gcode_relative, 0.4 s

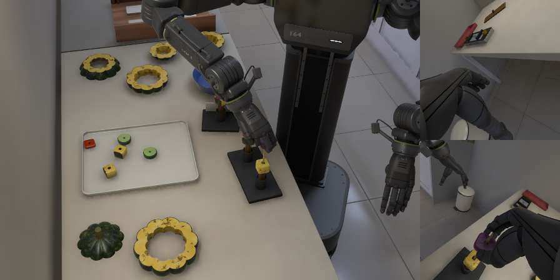R 508 -54 982, -21 21 -96, 69 73 1, 26, tips 14 19 104, 20 58 105, 5 58 104, -8 36 47, -18 35 43. L 501 260 886, 0 0 -100, -100 0 0, 81, tips 13 10 103, 18 -89 104, 3 -90 105, -11 -90 102, -24 -88 86. Base. Camera 1397 91 1850, -68 -22 -70, -31 95 0

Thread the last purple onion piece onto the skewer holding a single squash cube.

T1 G91 G1 X0.3 Y0.4 Z-22.6 A0.0 B0.0 C0.0 S11.2
